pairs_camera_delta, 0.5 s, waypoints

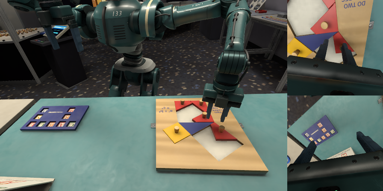R -269 -172 511, 8 82 57, 91 18 -38, 110. L 262 77 530, 7 81 58, 91 19 -38, 36. Base. Camera 449, -8 -82 -57

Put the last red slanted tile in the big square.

R: position x=+0 y=+0 z=+0 | L: position x=+17 y=+16 z=-23 rotation rx=+0.0 ry=-0.3 rz=-0.4
